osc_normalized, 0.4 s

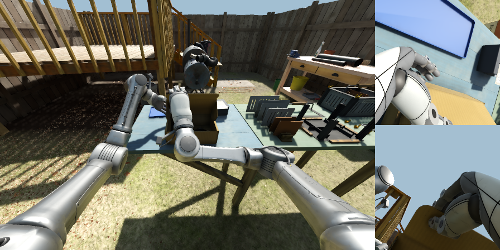R 631 53 253, 98 15 -13, 13 3 99, 0, tips 18 45 133, 24 61 135, 7 58 136, -11 58 132. L 773 69 127, -21 -94 -26, -57 -10 82, 82, tips 11 -2 134, 25 -100 135, 7 -100 135, -12 -101 131. Base. Head 0 36. Camera 143 1 458, 81 0 -58, 0 -100 0

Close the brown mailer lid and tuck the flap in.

[-0.040, 0.000, -0.158, 0.071, -0.424, 0.004, 1.00, 0.000, 0.000, 0.000, 0.000, 0.000, 0.000, 0.000, 0.000, 0.000, -0.002, -0.006, -0.008, 0.000, 0.000, 0.000, 0.000, 0.000, 0.000, -0.57, 0.000, 0.000, 0.000, 0.000, 0.000, 0.000, 0.000, 0.000, 0.000, 0.003, 0.008, -0.001, 0.000, 0.000, 0.000, 0.000, 0.000]
